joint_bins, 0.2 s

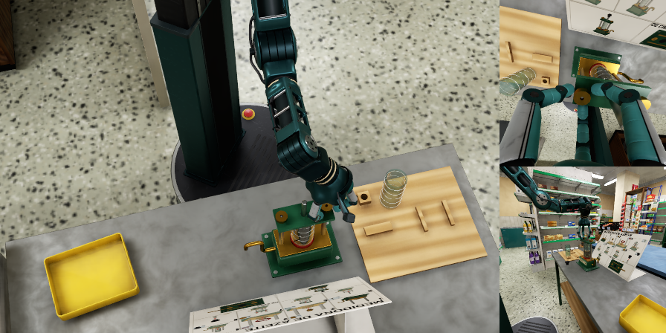R joints 56 33 65 38 -87 108, 413 -377 223, -1 0 -100, -95 -31 1, 32, tips 0 -25 152, 21 12 152, -21 12 152. Torso joints 842. Base. Camera 599 -1050 1668, -23 42 -88, 90 42 -4

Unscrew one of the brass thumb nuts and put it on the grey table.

126 117 147 113 150 173 46 128 132 129 125 126 129 131 126 129 128 128 128 128
